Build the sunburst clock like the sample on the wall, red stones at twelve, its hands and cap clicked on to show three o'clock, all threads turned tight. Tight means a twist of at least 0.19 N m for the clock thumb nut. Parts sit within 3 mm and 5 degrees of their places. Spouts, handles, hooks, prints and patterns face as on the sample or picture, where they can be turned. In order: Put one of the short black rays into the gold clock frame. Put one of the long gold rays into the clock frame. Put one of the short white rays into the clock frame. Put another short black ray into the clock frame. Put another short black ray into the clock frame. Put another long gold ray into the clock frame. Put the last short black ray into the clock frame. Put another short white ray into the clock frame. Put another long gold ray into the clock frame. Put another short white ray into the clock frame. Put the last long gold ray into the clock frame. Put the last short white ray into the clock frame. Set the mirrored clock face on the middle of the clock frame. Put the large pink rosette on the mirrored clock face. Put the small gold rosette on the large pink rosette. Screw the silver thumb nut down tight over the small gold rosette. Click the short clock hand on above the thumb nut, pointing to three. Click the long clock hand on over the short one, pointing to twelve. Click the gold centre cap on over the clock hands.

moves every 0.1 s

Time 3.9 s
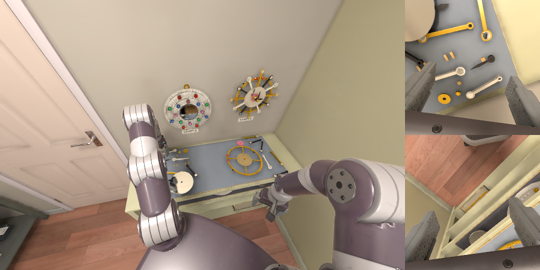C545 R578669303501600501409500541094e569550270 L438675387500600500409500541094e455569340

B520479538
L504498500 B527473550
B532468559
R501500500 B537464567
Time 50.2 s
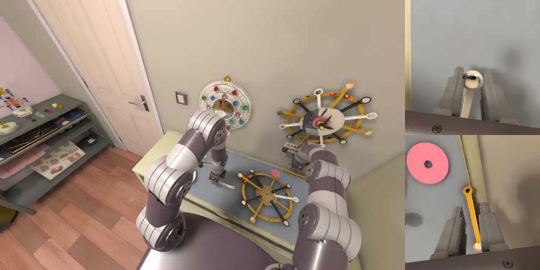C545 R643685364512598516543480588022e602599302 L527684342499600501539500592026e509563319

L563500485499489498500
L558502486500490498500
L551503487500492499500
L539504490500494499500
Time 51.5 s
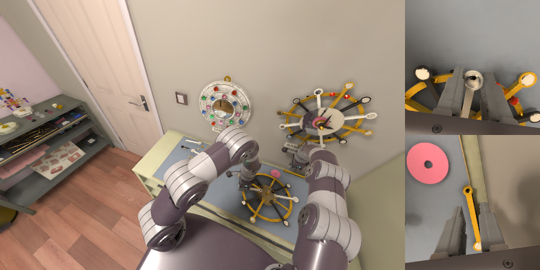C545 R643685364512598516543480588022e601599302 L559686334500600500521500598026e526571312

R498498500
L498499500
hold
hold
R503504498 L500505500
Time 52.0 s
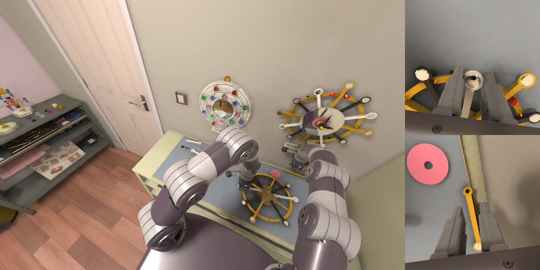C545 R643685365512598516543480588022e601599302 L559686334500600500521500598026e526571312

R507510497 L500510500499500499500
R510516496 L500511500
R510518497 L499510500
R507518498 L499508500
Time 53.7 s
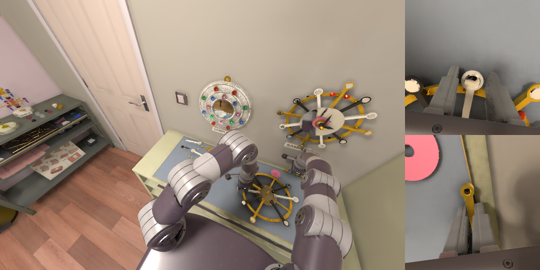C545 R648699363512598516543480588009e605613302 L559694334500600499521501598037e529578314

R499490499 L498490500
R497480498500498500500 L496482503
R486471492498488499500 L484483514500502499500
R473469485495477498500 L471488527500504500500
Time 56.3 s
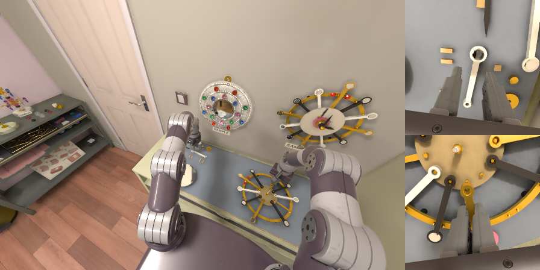C545 R609686342503600503425500567009e587577297 L491685404500600500552500585030e483586349

L501499498
hold
hold
R499504498501500501500 L504504498
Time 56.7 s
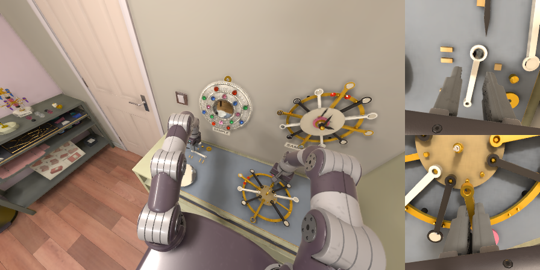C545 R609686342503600503425500567009e587577297 L492685404500600500552500585030e484586349

R499509497502500502500 L508510497
R500511498 L511515496
R501510499 L511517496
R500508499 L507518497
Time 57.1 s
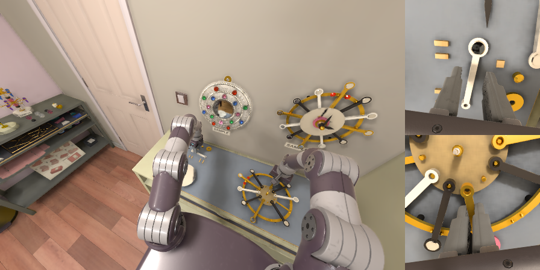C545 R609691342501600505425497567009e588580298 L496692403500600500552500585030e486590350

R500507499 L503517497
R499506499 L501514498
R500504499 L500510499
R500502499 L500505499
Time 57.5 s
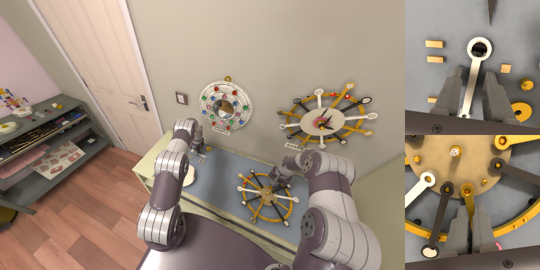C545 R609694342501600505425497567009e589582298 L497699403500600500552500585030e487595351

hold
L500499499
R500499499500500500510 L500499499500500500470
hold
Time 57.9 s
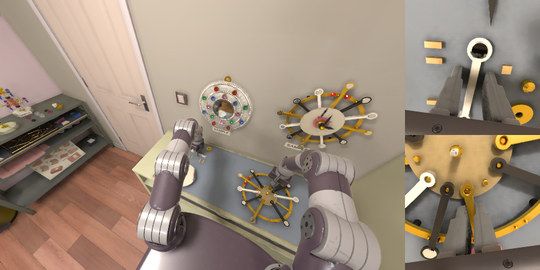C545 R609694342501600505425497567019e589582299 L497699403500600500552500585009e487595351

hold
hold
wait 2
R500491498 L500490499
R502483495500499500500 L502481496500499500500
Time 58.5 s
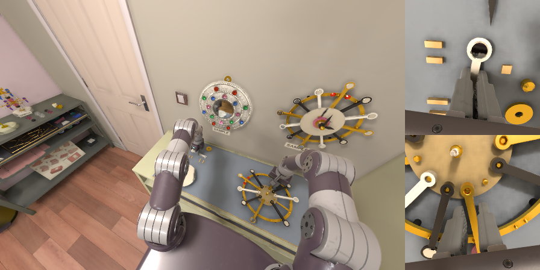C545 R609693341501600505425497567019e589581298 L497698403500600500552500585008e487594351

R511483483500496500500 L512479484500493500500
R522488470500494500500 L525482471500486500500
R531493458499491500500 L537486459500479500500
R536497451498489500511 L543491453500475500500
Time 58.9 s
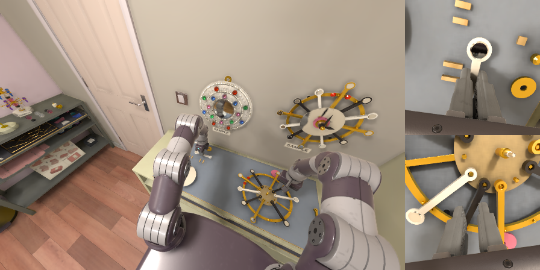C545 R617687330501600505420498560019e594575291 L506690392500600501535499594008e493583345

R538498448498489499500 L544493451499474499500
R538498447498489499500 L544493450499474499500
R537497448498488499500 L544493449499474500500
R536497449498488499500 L545494450499474500500
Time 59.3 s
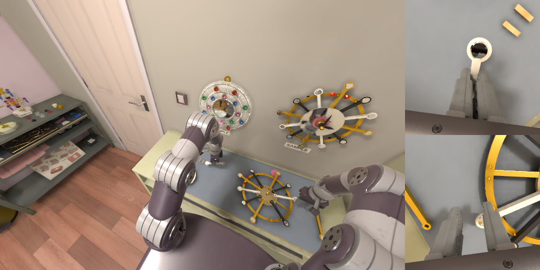C545 R634686308501600503411499545030e604572279 L525687371500600501496499600008e505574334

R533498453498490500500 L544494450499474499500
R530498459498491500500 L544494450499474499500
R522498469499493499500 L544494450499474499500
R514499478499495499500 L544493451499474499500
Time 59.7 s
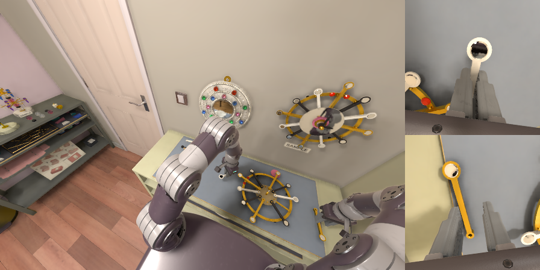C545 R646686291500600501405500532030e611571269 L545685350500600501458499591008e517570321

R507499489 L544493451499473499500
L544493450499473499500
R499499499 L544494450499474499500
L544494450499474499500
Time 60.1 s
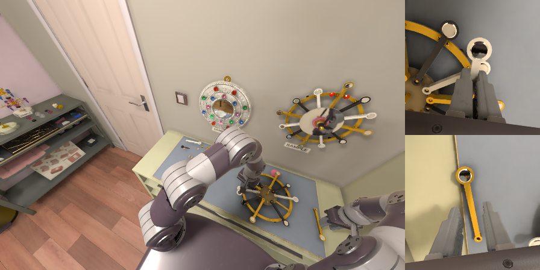C545 R648686288501600501405500530030e612572268 L564682329500600501427499568008e527569308

L545493450499473499500
L544494451500474499500
L539502455500477499500
L534509462499480499500
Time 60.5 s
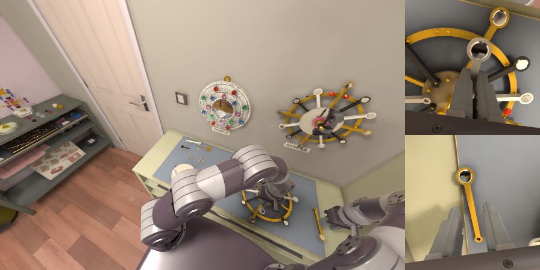C545 R648686288501600500405501530030e612572268 L582681308499600501407499536008e536573295

L524514473499485499500
L514514483499491499500
L507509491
L502502497500499499500
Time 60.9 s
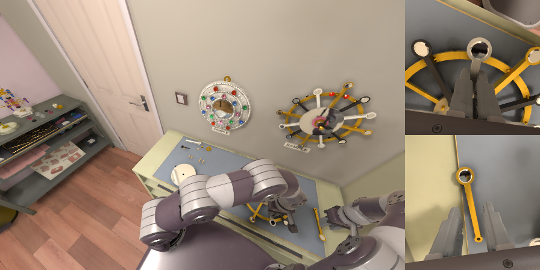C545 R648686288501600500405501530030e612572268 L590686300500600500402500521008e541580291

L499500499
hold
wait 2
R498498500 L498499500
hold
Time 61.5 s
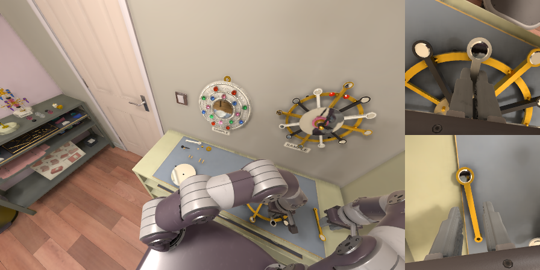C545 R648686288501600500405501530030e612572268 L590687300500600500402500521008e541580291

L498499500
R499499500 L498499500
hold
hold
R501504503 L499504501
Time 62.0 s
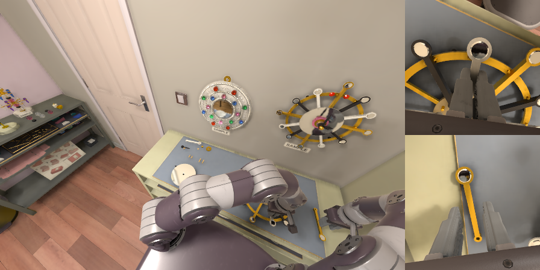C545 R648686288501600500405501530030e612572268 L589687300500600500402500521008e541580291

R503510507 L499508502
R505515509 L499510501500500499500
R505517509 L499510500
R503517506 L499509499
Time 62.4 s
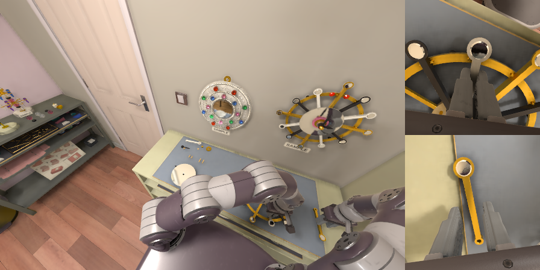C545 R650692292500600500405500530030e614578271 L589691300501600500402501521008e542583291

R501517503 L499507499
R499514500 L499505499
R499510500 L499504500
R499505500 L498502500
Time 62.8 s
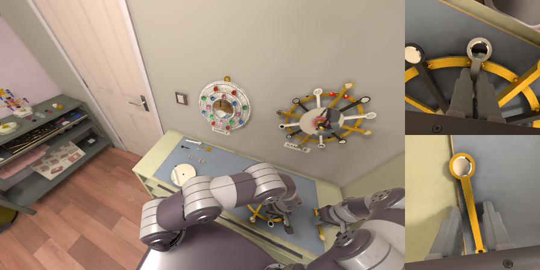C545 R651699293501600500405500530030e617583273 L590694300501600500402501521008e543585291

L498501500
hold
hold
R499499499500500500470 L499499499500500500510
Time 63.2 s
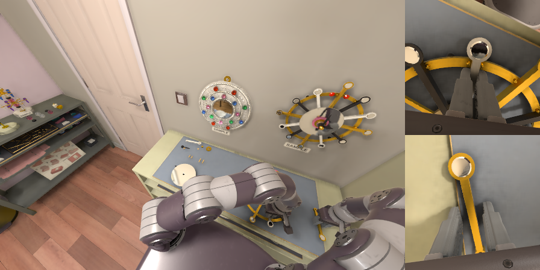C545 R651700293501600500405501530030e617584273 L589694301501600500402501521008e543585292

hold
L499499500
hold
hold
hold
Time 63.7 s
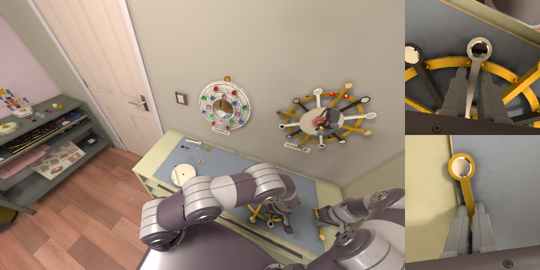C545 R651700293501600500405500530008e617584273 L589694301501600500402501521018e543585292

R499490500 L498490500
R497482501500498499500 L495482502
R487475504500490500500 L483480510
R477473509500480500500 L468483520
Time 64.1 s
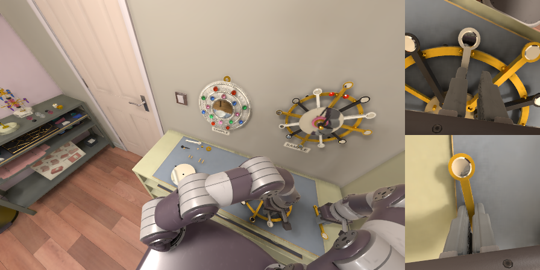C545 R647692294501600501402501520008e613578273 L584688304501600500402501521018e540580293

R467479515500470500500 L456486529
R459488519499462500500 L448489534
R455494520499459500500 L445490537
R456497520500459501500 L445491536
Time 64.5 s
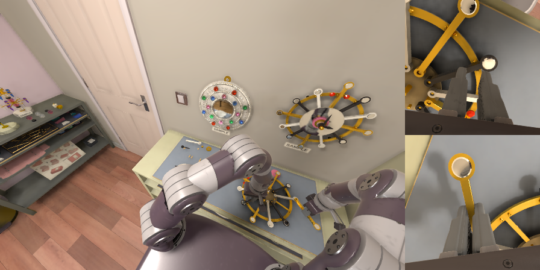C545 R631687302502600500406502465008e604571277 L563683319502600500402502521018e529569301

R459498517500462501500 L445491536
R465498515500467501500 L446490536
R473499511501476501500 L446490536
R481500508501483500500 L446490536
